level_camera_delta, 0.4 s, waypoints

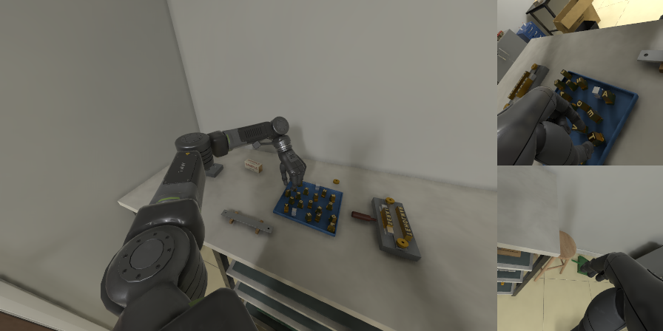R 455 258 -247, 0 100 0, 82 0 57, 96, tips 15 -12 123, 21 106 124, 4 106 125, -13 107 122, -28 104 102. L 125 439 480, 0 100 0, -50 0 86, 9, tips 15 -30 124, 15 -64 125, 6 -44 74, -10 -40 66, -22 -39 60. Base. Head 56 32. Camera 499, -4 57 82, 100 7 0

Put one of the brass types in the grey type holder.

R500500500 L498526498500500500501t500500500i500500500m500500501r500500500l501500500 B500500500
